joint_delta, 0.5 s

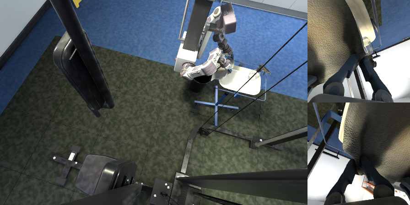R joints 153 20 70 127 66 -5 -30, 381 -78 294, 71 7 -70, -53 71 -47, 4. L joints 153 16 71 124 66 -6 -28, 382 60 294, 71 -6 -70, 52 71 47, 4. Torso joints 151. Base. Camera -40 -1083 1526, -9 39 -92, 96 28 3

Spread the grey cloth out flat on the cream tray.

R438508458428464491420501 L437494461420463487428503 B500500500
